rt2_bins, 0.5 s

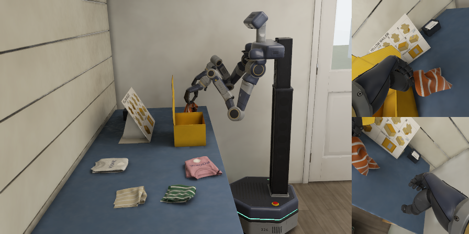R 448 -132 202, 5 1 -100, 99 14 5, 60, tips 15 9 124, 21 84 125, 4 84 125, -13 85 122, -28 86 110. L 495 133 172, 18 2 -98, -98 -10 -18, 1, tips 16 -42 122, 21 -58 125, 4 -57 124, -12 -54 121, -28 -56 109. Base. Camera 270 2323 728, 14 -95 -29, -99 -13 -4

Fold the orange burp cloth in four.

0 128 128 128 128 128 128 95 128 128 128 128 128 128 128 128 128 128 128 128 128 128 128 123 120 168 129 118 122 255 128 128 128 128 128 128 128 128 128 128 128 128 128 128 128 128 128 128
